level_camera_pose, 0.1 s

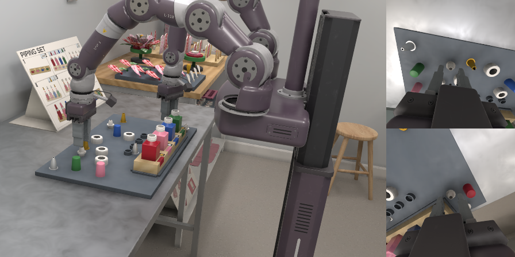R -37 525 1526, 0 100 0, 59 0 80, 34. L -284 526 1238, 1 100 0, 23 -1 97, 34. Base. Camera 596, 3 35 94, 100 -10 0
R491631631500600500559500580034 L429632559501600500523499597034 B500500500

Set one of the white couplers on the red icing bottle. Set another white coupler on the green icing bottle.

R491633631 L429633560
